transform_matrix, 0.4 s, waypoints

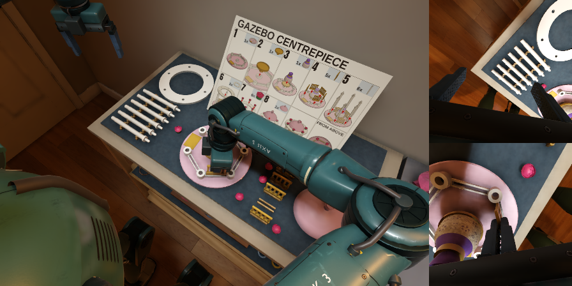R 404 -58 71, -10 4 -99, -82 -57 6, 4. L 439 364 229, 0 -1 -100, 50 -86 1, 110. Base. Camera 168 -213 647, 43 30 -85, 57 -82 0
right matrix: 0.561 -0.822 -0.097 0.404 -0.824 -0.566 0.035 -0.058 -0.084 0.060 -0.995 0.071; gripper: 0.004
left matrix: 0.864 0.504 0.003 0.439 0.504 -0.864 -0.007 0.364 -0.001 0.008 -1.000 0.229; gripper: 0.110
base: 0.000 0.000 0.000

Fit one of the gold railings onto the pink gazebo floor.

right matrix: 0.565 -0.825 -0.009 0.399 -0.825 -0.565 0.001 -0.057 -0.006 0.007 -1.000 0.065; gripper: 0.000
left matrix: 0.864 0.504 0.003 0.439 0.504 -0.864 -0.007 0.363 -0.001 0.008 -1.000 0.229
